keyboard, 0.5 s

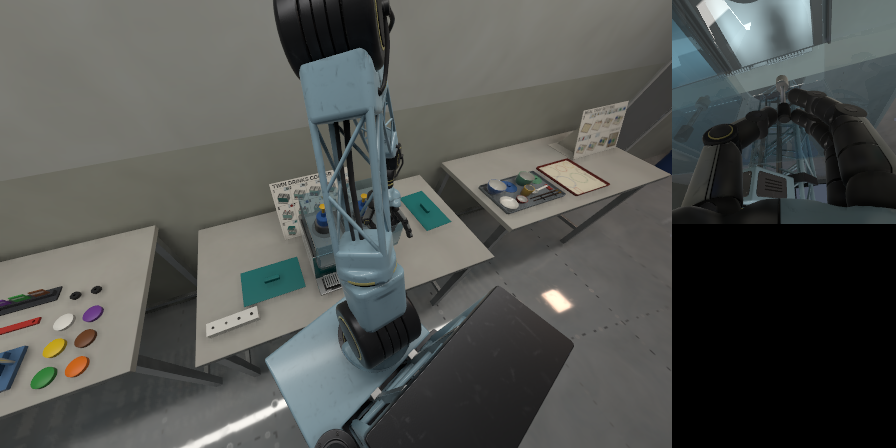R 171 683 522, 5 94 -33, 100 -5 2, 17, tips 0 -21 176, 30 13 176, 0 19 179, -30 97 176. Base. Camera 993, 0 78 63, 100 0 0

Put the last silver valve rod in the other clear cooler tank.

> r7 z8 thumb 0 -3 0 index 0 7 1 middle 0 2 0 ring 0 25 -16
